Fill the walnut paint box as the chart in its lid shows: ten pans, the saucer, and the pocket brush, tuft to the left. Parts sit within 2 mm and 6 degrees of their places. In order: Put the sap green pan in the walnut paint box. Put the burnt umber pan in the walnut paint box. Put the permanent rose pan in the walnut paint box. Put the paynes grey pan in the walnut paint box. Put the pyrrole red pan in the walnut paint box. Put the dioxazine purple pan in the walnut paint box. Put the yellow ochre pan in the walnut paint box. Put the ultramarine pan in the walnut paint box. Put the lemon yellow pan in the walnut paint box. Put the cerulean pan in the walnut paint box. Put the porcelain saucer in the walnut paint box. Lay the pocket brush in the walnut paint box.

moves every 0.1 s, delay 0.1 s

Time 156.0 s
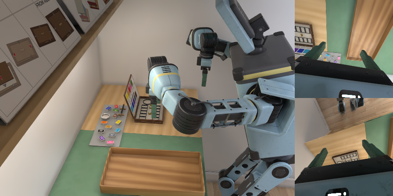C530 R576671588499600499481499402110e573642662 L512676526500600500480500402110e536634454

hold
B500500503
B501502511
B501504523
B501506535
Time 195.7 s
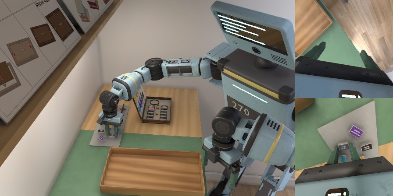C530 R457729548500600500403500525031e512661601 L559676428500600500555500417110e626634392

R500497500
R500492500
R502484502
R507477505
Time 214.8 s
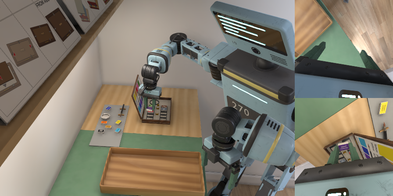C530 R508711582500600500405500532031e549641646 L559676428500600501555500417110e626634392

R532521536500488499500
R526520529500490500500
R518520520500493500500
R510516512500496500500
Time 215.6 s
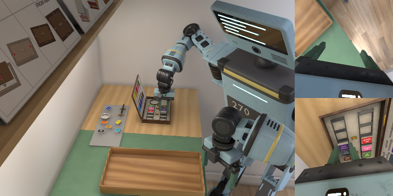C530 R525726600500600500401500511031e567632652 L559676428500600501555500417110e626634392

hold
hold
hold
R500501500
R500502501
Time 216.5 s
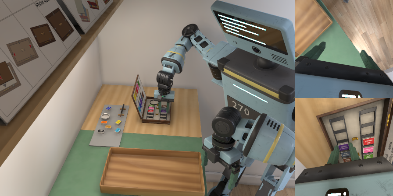C530 R526729600500600500401500511031e566633652 L559676428500600500555500417110e626634392

R500504500
R500504500
hold
hold
R500504500500500499510
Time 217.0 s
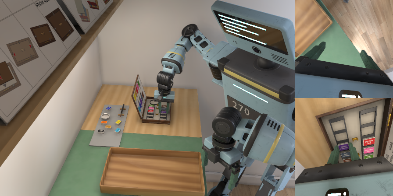C530 R526730600499600500401499511031e565633652 L559676428500600501555500417110e626634392

R500504500500500499506
R499503500
hold
R500498500
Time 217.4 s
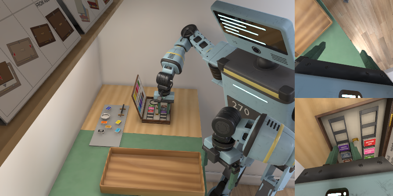C530 R526730600500600500401500511038e564633652 L559676428500600500555500417110e626634392

R500493500
R498485498e509500503
R494476494
R488468488
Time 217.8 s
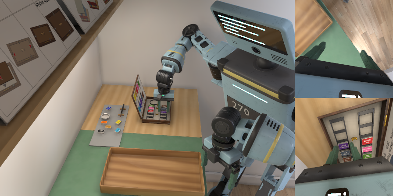C530 R525726600500600500401500511037e566633652 L559676428500600500555500417110e626634392

R480463479500499500500
R471461470500498500500
R464461464
R459465462500499500500
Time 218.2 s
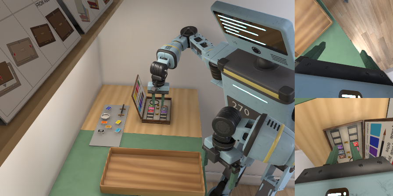C530 R515709590500600500400500509037e562635651 L559676428500600500555500417110e626634392

R455469461500498500500
R450479463
R444492469
R440506476
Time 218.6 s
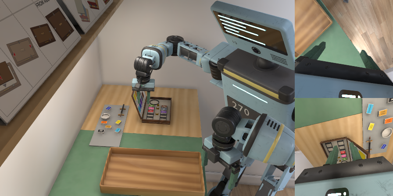C530 R494698574500600500400500507037e540644641 L559676428500600500555500417110e626634392

R439517483500501500500e465516463
R440526488
R442530490500501501500
R449533492
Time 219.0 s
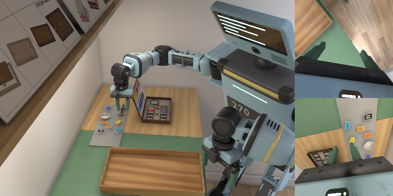C530 R468705567501600500400501508037e524652624 L559676428500600500555500417110e626634392

R457533494501501501500
R468530496
R481525498
R490518501
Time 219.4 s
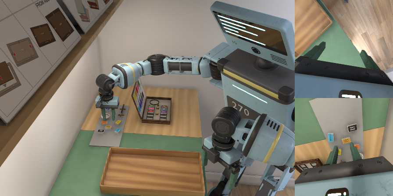C530 R452718564502600500400502510037e515658609 L559676428500600500555500417110e626634392

R496512501
R499506501500500501500
hold
hold
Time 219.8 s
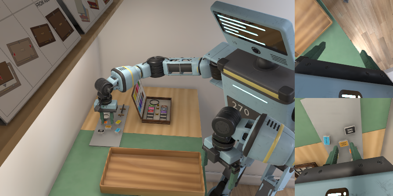C530 R450722565500600500400500510037e514660606 L559676428500600500555500416110e626634392

hold
R500507502500499500505
R501514503500497500500
R501516502
R500514501
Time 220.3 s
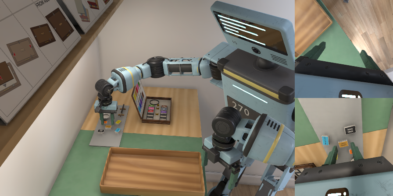C530 R450724565500600500400500509042e515661607 L559676428500600500555500417110e626634392

R500510501
R501506500
R500503500
R500501500
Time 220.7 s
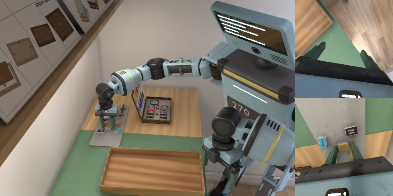C530 R450729565500600500400500507042e515663606 L559676428500600500555500417110e626634392

hold
hold
R500500500500500500460
R500500500500500500460
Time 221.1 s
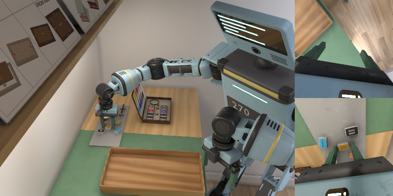C530 R450730565500600500400500507042e515663606 L559676428500600500555500417110e626634392

R500500500500500500464
hold
R500499500
R500495500
R501488500
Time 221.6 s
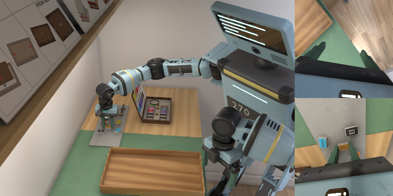C530 R450729565500600500400500507031e515663606 L559676428500600500555500417110e626634392

R505480501
R512473501
R524468503
R537466505
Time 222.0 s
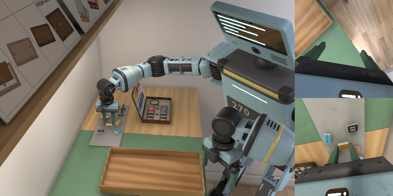C530 R453721566500600500400500507031e516660610 L559676428500600501555500417110e626634392

R548466507
R555468508
R560474510
R561481514500501499500
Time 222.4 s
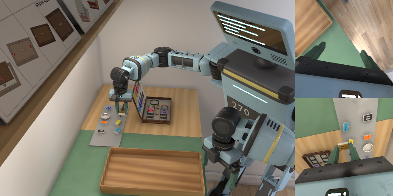C530 R472707568499600500400499507031e525653626 L559676428500600501555500417110e626634392

R557491521
R550504528
R538521536499501499500
R526534541500502499500e538483525
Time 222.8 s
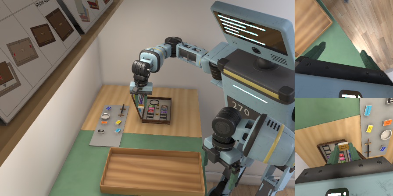C530 R497703577499600500400499508031e541644641 L559676428500600501555500417110e626634392

R517538538500502499500e528489516
R511536530e518494509
R506530519e508496504
R502522510
